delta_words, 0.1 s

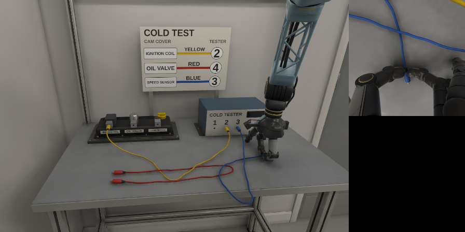R 360 493 773, -1 100 3, -3 -3 100, 4, tips 0 -16 156, 30 114 165, 0 11 159, -30 115 165. Camera 498, 0 39 92, 100 -1 0

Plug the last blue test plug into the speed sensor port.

R up 11 near 1 tipaway 0 close 4t500514492i500492505m500475483r500492505
